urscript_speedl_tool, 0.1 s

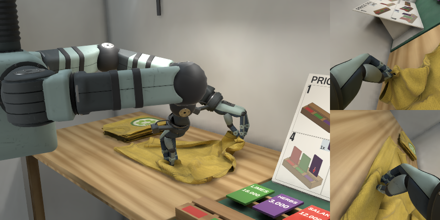R -9 442 1215, 4 100 -8, -37 9 92, 6, tips 13 27 104, 18 46 106, 3 46 105, -10 46 102. L 209 399 1292, 25 97 -7, -92 26 28, 0, tips 13 -33 105, 19 -41 105, 4 -40 106, -11 -38 102. Base. Camera 465, -1 23 97, 100 5 0

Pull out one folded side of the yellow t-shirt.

speedl(in_tool([0.000, -0.004, -0.003, 0.00, 0.00, 0.00]), a=5) # right
rq_move(255) # right
set_thumb([0.000, 0.021, 0.001]) # right
set_index([0.001, -0.018, -0.008]) # right
set_middle([0.000, -0.019, 0.001]) # right
set_ring([0.000, -0.015, 0.001]) # right
speedl(in_tool([0.000, 0.000, 0.000, 0.00, 0.00, 0.00]), a=5) # left
rq_move(255) # left
set_thumb([0.000, 0.000, 0.000]) # left
set_index([0.000, 0.000, 0.000]) # left
set_middle([0.000, 0.000, 0.000]) # left
set_ring([0.000, 0.000, 0.000]) # left
set_base([0.000, 0.000, 0.00])
